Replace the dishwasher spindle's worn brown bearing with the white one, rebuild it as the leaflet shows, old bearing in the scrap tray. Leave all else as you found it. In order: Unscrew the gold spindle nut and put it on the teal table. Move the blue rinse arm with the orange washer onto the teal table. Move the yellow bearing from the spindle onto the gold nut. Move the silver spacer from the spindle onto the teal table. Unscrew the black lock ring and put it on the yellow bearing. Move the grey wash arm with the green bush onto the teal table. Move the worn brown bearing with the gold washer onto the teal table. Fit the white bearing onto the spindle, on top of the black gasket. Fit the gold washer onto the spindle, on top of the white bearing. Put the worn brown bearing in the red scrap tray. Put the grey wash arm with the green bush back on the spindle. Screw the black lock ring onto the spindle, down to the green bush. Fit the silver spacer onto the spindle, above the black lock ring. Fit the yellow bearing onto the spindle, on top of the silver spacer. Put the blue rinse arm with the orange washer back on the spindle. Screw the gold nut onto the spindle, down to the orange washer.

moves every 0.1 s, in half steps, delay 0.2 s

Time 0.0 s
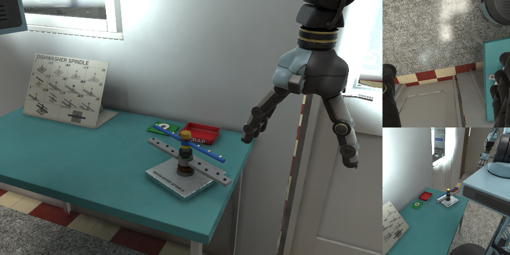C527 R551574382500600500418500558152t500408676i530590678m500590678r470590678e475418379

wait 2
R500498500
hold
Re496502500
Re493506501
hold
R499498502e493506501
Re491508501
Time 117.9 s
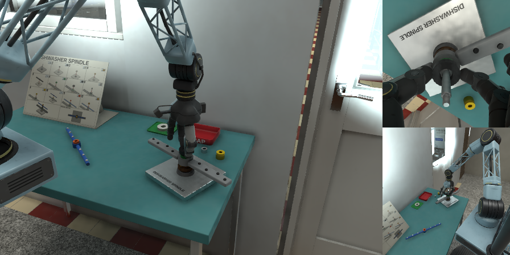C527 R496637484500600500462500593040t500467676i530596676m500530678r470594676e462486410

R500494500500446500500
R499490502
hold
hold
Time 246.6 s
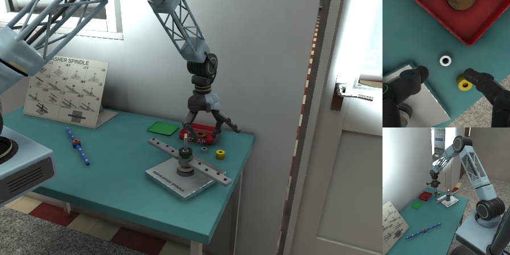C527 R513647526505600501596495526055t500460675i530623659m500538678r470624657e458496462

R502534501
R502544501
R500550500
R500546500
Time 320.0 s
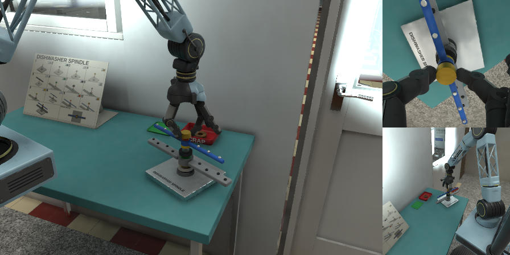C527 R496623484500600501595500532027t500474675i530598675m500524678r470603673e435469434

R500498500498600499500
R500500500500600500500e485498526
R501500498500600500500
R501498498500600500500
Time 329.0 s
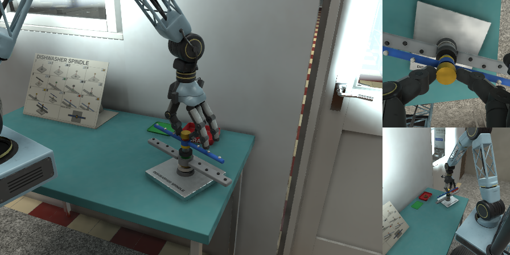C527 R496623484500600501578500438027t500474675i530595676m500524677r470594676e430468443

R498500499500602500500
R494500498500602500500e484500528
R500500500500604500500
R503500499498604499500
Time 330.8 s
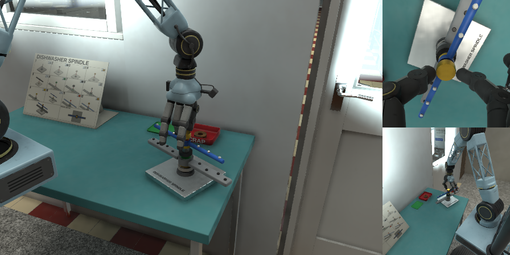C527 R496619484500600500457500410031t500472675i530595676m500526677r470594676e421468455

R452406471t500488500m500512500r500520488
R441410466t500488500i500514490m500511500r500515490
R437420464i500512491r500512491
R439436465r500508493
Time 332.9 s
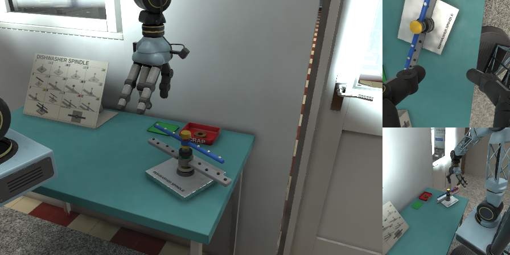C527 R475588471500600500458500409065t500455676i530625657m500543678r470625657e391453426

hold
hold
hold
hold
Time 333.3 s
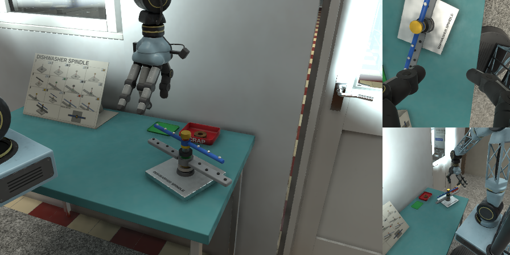C527 R475588471500600500458500409065t500455676i530625657m500543678r470625657e391453426

done
